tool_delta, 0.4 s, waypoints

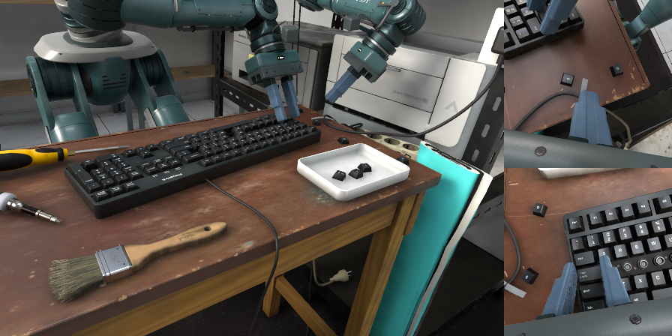R 90 251 689, 34 85 -40, -76 0 -65, 28. L 194 234 767, -56 83 -1, -1 0 100, 0. Base. Camera 289, 3 49 87, 100 -7 0

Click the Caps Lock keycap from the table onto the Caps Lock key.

R499500502500500500515 L500500500500500500501 B500500500
